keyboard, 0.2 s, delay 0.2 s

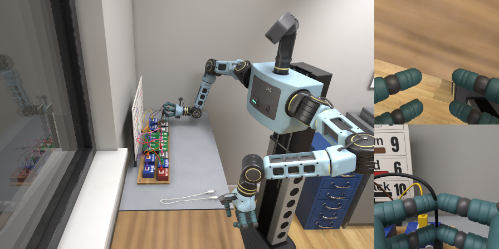R -133 743 1547, -99 -10 -6, -6 1 100, 0, tips 19 -5 108, 19 6 109, -19 6 108, -19 -6 108. L 191 719 640, -11 99 -4, -36 0 93, 27, tips 19 22 109, 19 -21 109, -19 -22 109, -19 21 109. Base. Camera 854, 2 48 88, 100 -4 0

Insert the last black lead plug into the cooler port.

R> f2 l1
